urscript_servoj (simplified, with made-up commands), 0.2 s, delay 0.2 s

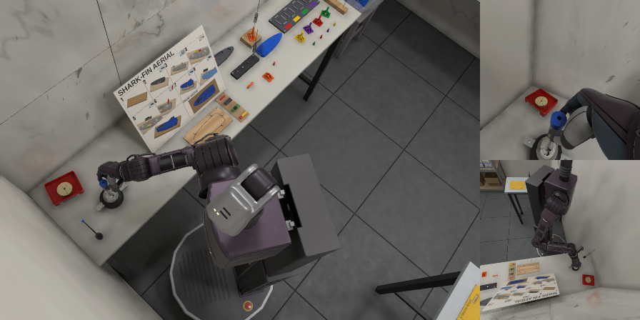R joints -18 26 6 127 1 -71 78, 392 -296 146, 38 25 -89, 54 -84 -1, 9, tips 13 23 104, 13 52 105, 5 38 53, -8 35 47, -18 35 43. Torso joints 807. Base. Camera 206 175 1389, -20 -34 -92, -96 25 12
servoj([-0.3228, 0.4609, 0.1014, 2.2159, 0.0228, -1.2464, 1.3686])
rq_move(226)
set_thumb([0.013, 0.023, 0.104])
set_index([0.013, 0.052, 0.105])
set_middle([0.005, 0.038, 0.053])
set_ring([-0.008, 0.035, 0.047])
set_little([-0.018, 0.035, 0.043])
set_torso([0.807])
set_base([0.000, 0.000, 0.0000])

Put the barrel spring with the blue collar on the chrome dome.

servoj([-0.3228, 0.4537, 0.0967, 2.1893, 0.0138, -1.2194, 1.3680])
rq_move(255)
set_thumb([0.014, 0.036, 0.100])
set_index([0.015, 0.040, 0.101])
set_ring([-0.008, 0.036, 0.047])
set_little([-0.018, 0.035, 0.042])
set_base([0.000, 0.000, -0.0002])
